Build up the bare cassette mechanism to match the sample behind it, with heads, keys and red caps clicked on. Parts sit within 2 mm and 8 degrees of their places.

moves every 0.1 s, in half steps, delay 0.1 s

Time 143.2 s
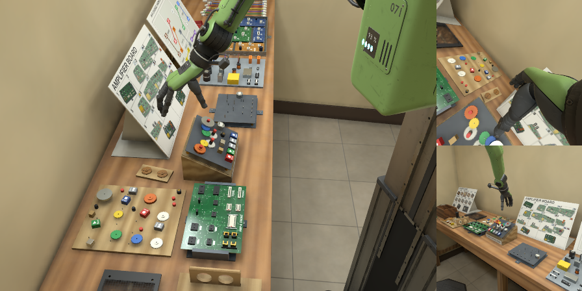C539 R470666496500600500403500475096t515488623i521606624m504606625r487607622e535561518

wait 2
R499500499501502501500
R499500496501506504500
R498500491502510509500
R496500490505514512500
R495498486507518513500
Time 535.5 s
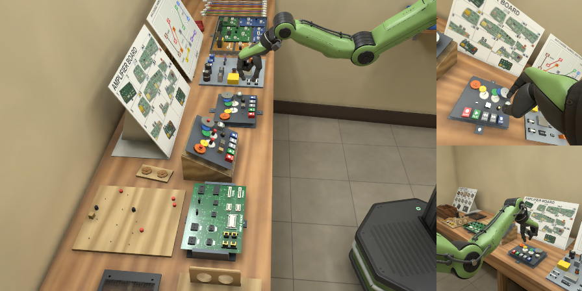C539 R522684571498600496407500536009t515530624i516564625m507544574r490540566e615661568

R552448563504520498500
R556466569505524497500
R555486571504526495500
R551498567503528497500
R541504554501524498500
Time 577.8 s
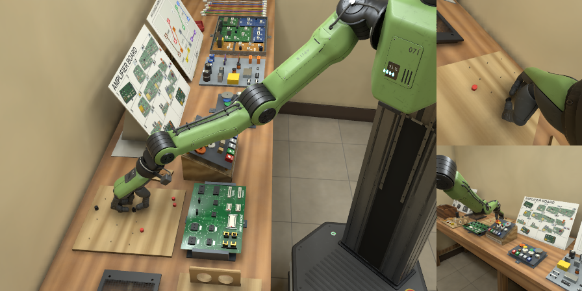C539 R432718448500600500402500480007t517531607i518563608m506543574r490540566e521658486

hold
hold
Rt500505500i500495501
hold
Ri500495500
Ri501494500
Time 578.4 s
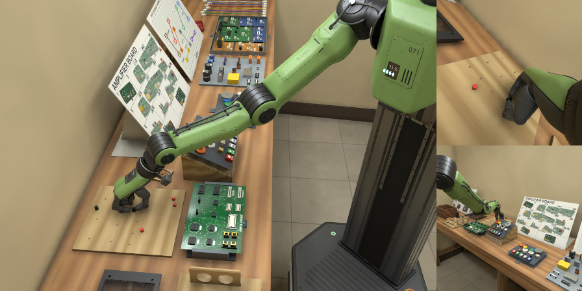C539 R433718448500600500402500480001t517535607i518559609m506543574r490540566e521658486

Ri501494500
Rt500501500i501494500
Rt500499498i500498498r500500499
Rt501502497i501497497m500500497r500500497
Rt501503497
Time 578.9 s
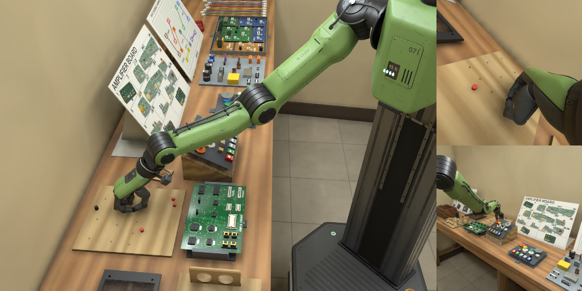C539 R433718448500600500402500480000t517534607i519555608m506543574r490540566e521658486

Rt501505498i501497498m500500497r500500497
Ri500496498m500500497r500500497
Rm500500497r500500497
Rm500500497r500500497
R500498500
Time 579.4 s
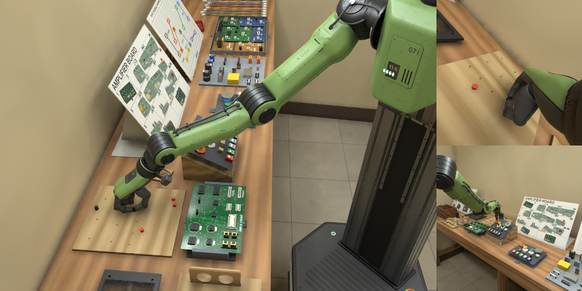C539 R433718448500600500402500480000t518535606i519555608m506544569r490540561e521658486

R500494500m500500497r500501498
R500490500
R500486500
R500476500m500501498r500501498
R501464497500502500500
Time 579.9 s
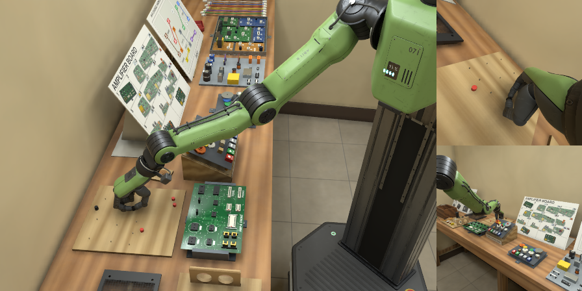C539 R433717448500600500402500480000t518535606i519555608m506544566r490541559e521658486

R501448497
R502432495500502500500
R502416493500502500500
R504404492500502500500
R503398490
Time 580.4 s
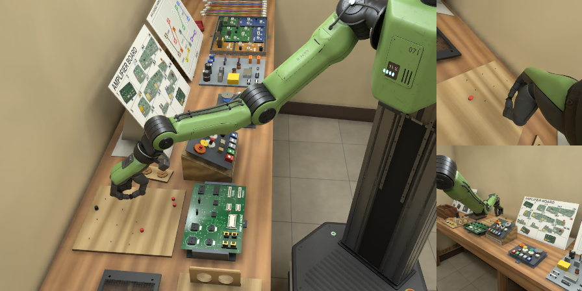C539 R433700447500600500402500482000t518535606i519555608m506545564r490542557e521658487

R504398488
R504400486500498500500
R504400482500496500500
R510406473500492500500
R513416464499490498500
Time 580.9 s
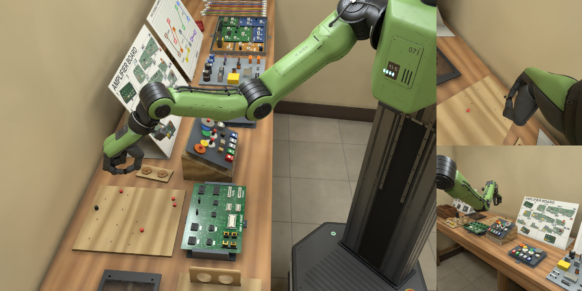C539 R434674443500600500402500481000t518535606i519555608m506545564r490542557e517651483

R516446456499486498500
R517480452500484500500
R514504461500488500500
R505506479500494500500
hold
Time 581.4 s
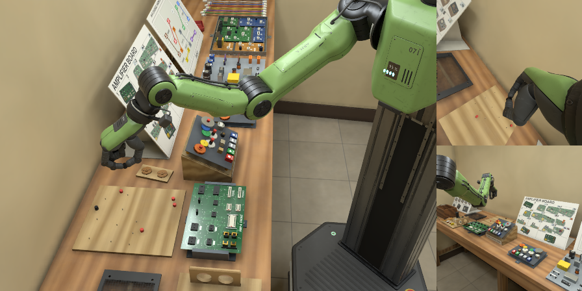C539 R438665434500600500404500470000t518535606i519555608m506545564r490542557e517647477

hold
hold
B497500497
B489500490
B478500481
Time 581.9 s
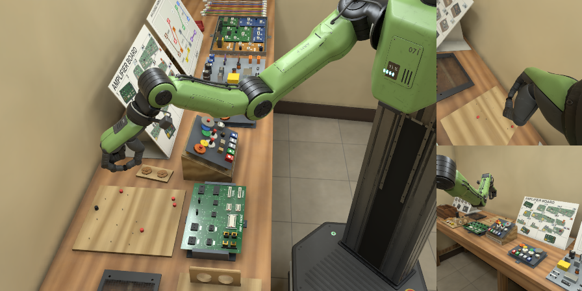C539 R437666435500600500404500471000t518535606i519555608m506545564r490542557e518647481

B465501475
R507494506 B454501469
B445501460
R505496502 B439501453
R501498502 B434501446
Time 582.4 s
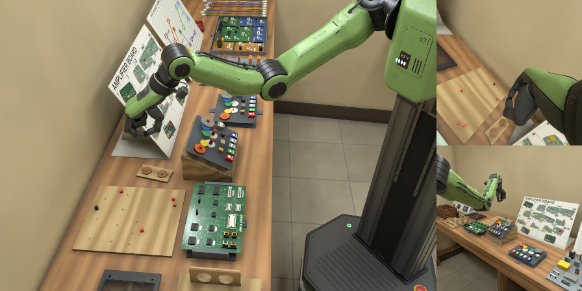C539 R448665470500600500401500484000t518535606i519555608m506545564r490542557e533647503

B431502442
B431502439
R503498501 B433502440
B438501443
B445501448
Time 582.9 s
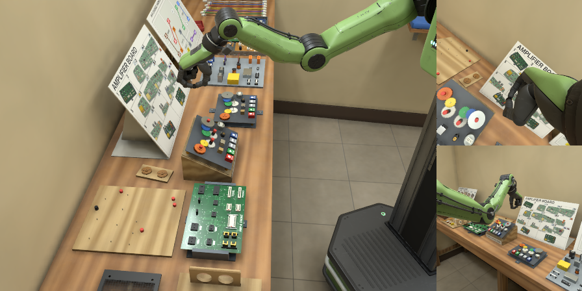C539 R480665526500600500400500505000t518535606i519555608m506545564r490542557e569647540

R497502497 B454501455
B464500464
R497502497 B476500476
R496502496 B488499487
R494504495
